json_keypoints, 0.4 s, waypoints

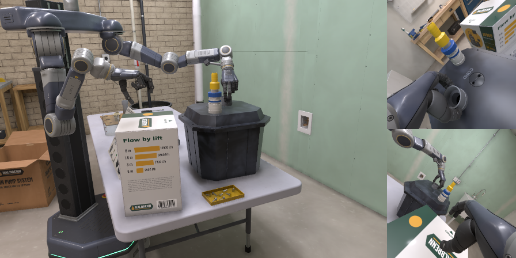R 420 -141 935, 30 29 -91, 66 63 42, 67, tips 15 6 125, 24 88 125, 7 87 125, -10 40 66, -21 39 59. L 656 271 856, 0 -1 -100, -35 94 0, 52, tips 16 -13 125, 24 -80 125, 6 -80 126, -10 -41 61, -22 -40 55. Base. Camera 978 -1086 1107, -33 90 -28, 94 33 -4
{"right": {"points": [384.0, -175.9, 1043.4, 392.0, -168.0, 916.3, 449.0, -113.8, 952.9], "thumb": [15.0, 5.7, 124.6], "index": [23.9, 87.7, 125.5], "middle": [6.6, 87.3, 124.7], "ring": [-9.9, 40.0, 66.4], "little": [-21.0, 38.5, 59.2]}, "left": {"points": [656.1, 272.0, 975.8, 643.2, 305.2, 855.6, 668.7, 237.6, 856.0], "thumb": [15.7, -12.7, 124.7], "index": [23.7, -80.0, 125.5], "middle": [5.9, -79.9, 125.6], "ring": [-10.4, -41.4, 60.7], "little": [-21.8, -40.4, 54.9]}, "base": [0.0, 0.0, 0.000]}

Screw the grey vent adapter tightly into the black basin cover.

{"right": {"points": [383.9, -175.8, 1043.5, 391.8, -168.0, 916.3, 448.9, -113.6, 953.0], "thumb": [15.9, 4.9, 123.8], "index": [23.9, 87.4, 126.0], "middle": [6.1, 87.2, 124.4], "ring": [-10.0, 40.0, 66.2], "little": [-20.7, 38.6, 59.2]}, "left": {"points": [656.1, 272.4, 975.9, 628.3, 300.8, 855.8, 683.1, 242.6, 855.9], "thumb": [15.6, -9.2, 124.7], "index": [24.0, -84.3, 125.5], "middle": [5.9, -84.2, 125.6], "ring": [-10.5, -41.6, 60.5], "little": [-21.4, -40.4, 54.9]}, "base": [-0.1, 0.2, 0.000]}
